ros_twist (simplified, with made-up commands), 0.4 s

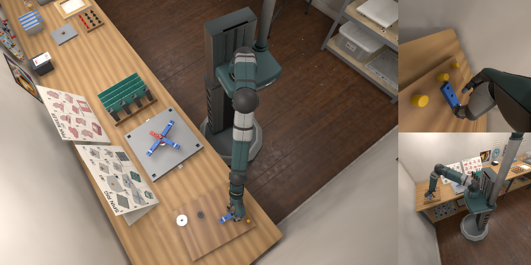R 638 -345 857, 3 -49 -87, 100 6 0, 21, tips 15 21 124, 15 71 125, 6 43 75. Base. Camera 728 -453 2100, -41 10 -90, 40 91 -8

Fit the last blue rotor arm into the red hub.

twist: {linear: {x: -0.001, y: -0.001, z: -0.054}, angular: {x: 0.00, y: 0.00, z: 0.00}}
gripper: {position: 0.021}
thumb: {thumb_x: 0.000, thumb_y: 0.000, thumb_z: 0.000}
index: {index_x: 0.000, index_y: 0.000, index_z: 0.000}
middle: {middle_x: 0.000, middle_y: 0.000, middle_z: 0.000}
cmd_vel: {linear: {x: 0.000, y: 0.000}, angular: {z: 0.000}}
